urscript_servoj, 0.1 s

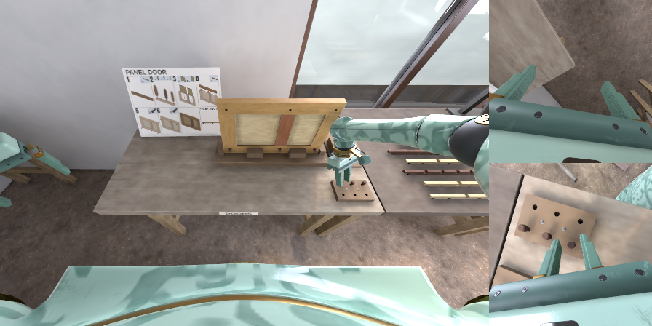R joints 85 38 -123 67 127 -97 29, 432 -382 49, -43 -26 -87, -50 86 -1, 32. L joints 109 102 -101 119 127 -115 100, 302 496 263, 0 0 -100, -71 70 -1, 108. Torso joints 385. Base. Head 0 55. Camera 122 0 611, 57 0 -82, 0 -100 0
servoj([1.4916, 0.6562, -2.1513, 1.1729, 2.2244, -1.6972, 0.5022]) # right
rq_move(181) # right
servoj([1.9003, 1.7760, -1.7563, 2.0688, 2.2187, -2.0043, 1.7499]) # left
rq_move(5) # left
set_torso([0.385])
set_base([0.000, 0.000, 0.0000])
set_head([0.0013, 0.9608])

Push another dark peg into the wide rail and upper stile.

servoj([1.4803, 0.6494, -2.1491, 1.1613, 2.2195, -1.6899, 0.4973]) # right
rq_move(255) # right
set_base([0.000, 0.000, -0.0001])
